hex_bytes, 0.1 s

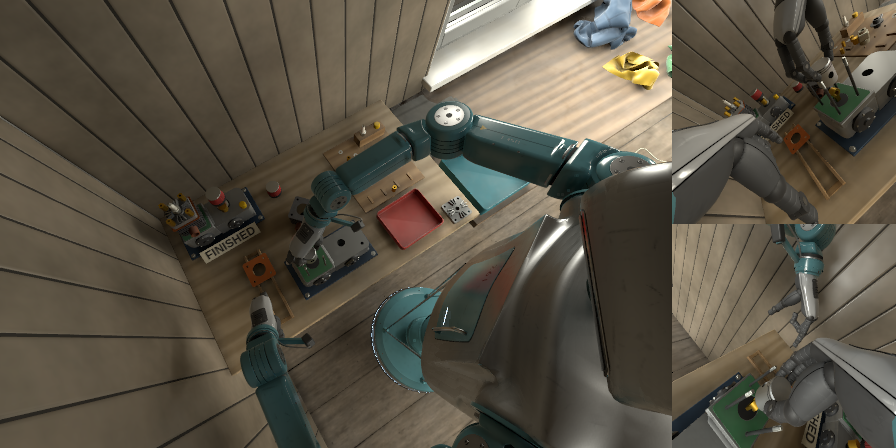R -95 797 214, 0 100 0, -73 -1 -69, 32, tips 16 22 124, 22 69 126, 4 69 125. L -185 820 62, 0 100 0, 45 0 -89, 68, tips 15 10 124, 15 -103 124, 6 -44 74. Base. Camera 993, -3 94 35, 100 3 0

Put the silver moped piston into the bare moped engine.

802804826800800800D0080080080080080080080080080080080080080080080049B800800800800800800800800800800800800
